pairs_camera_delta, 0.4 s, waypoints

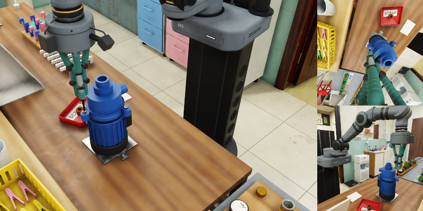R -190 -33 823, -2 78 63, -30 -61 74, 4. Base. Camera 732, 1 -77 -64

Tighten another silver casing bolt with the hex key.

position x=+1 y=-1 z=+1 rotation rx=+1.0 ry=-42.4 rz=-35.1 grip=-4 | base forward=+0 left=+0 turn_left=+0.0
